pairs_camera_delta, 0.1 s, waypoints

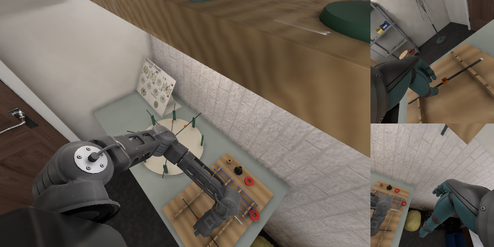R 204 246 238, 0 63 78, 92 -31 25, 96, tips 15 -12 123, 21 106 124, 4 106 125, -13 107 122. L 77 454 672, 0 63 78, 77 -49 40, 21, tips 15 -29 124, 24 -65 125, 6 -65 125, -10 -41 66. Base. Camera 1640, 0 -63 -78

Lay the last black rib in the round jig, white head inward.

R: position x=+0 y=+1 z=+1 | L: position x=-1 y=+5 z=+6 grip=-8 thumb thumb_x=+0 thumb_y=-5 thumb_z=+0 index index_x=+0 index_y=+4 index_z=+0 middle middle_x=+0 middle_y=+4 middle_z=+0 ring ring_x=+0 ring_y=+0 ring_z=+0 | base forward=-1 left=+0 turn_left=+0.0
